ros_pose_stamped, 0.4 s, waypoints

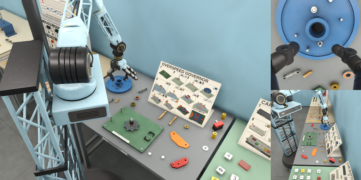R 315 600 87, -2 1 -100, 99 -10 -2, 61, tips 0 -43 176, 30 124 157, 0 41 178, -30 125 157. Base. Camera 132 -741 1151, 17 73 -66, 97 -22 0
pose: {position: {x: 0.3155, y: 0.5998, z: 0.0875}, orientation: {x: -0.743, y: -0.669, z: 0.005, w: 0.011}}
gripper: {position: 0.0609}
thumb: {thumb_x: 0.0000, thumb_y: -0.0433, thumb_z: 0.1756}
index: {index_x: 0.0303, index_y: 0.1244, index_z: 0.1570}
middle: {middle_x: 0.0000, middle_y: 0.0409, middle_z: 0.1778}
ring: {ring_x: -0.0303, ring_y: 0.1248, ring_z: 0.1570}
base: {forward: 0.0000, left: 0.0000, turn_left: 0.000}

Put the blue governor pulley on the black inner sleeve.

pose: {position: {x: 0.3174, y: 0.6270, z: 0.0801}, orientation: {x: -0.770, y: -0.638, z: -0.003, w: 0.001}}
gripper: {position: 0.0613}
thumb: {thumb_x: 0.0000, thumb_y: -0.0436, thumb_z: 0.1754}
index: {index_x: 0.0303, index_y: 0.1252, index_z: 0.1572}
middle: {middle_x: 0.0000, middle_y: 0.0411, middle_z: 0.1776}
ring: {ring_x: -0.0303, ring_y: 0.1251, ring_z: 0.1563}
